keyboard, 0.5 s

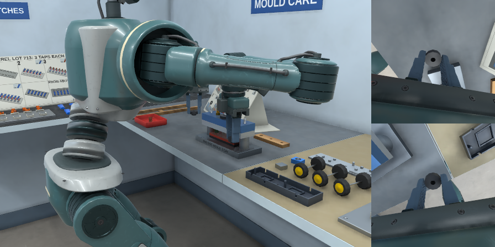R 132 306 960, 0 100 0, 27 0 -96, 29. L 27 308 1306, -1 100 0, 100 1 -1, 28. Base. Camera 1178, 0 27 96, 100 2 0

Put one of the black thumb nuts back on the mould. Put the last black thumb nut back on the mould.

R> d37 r63 w65 q10 x27 L> d37 r64 s62 q9 x28
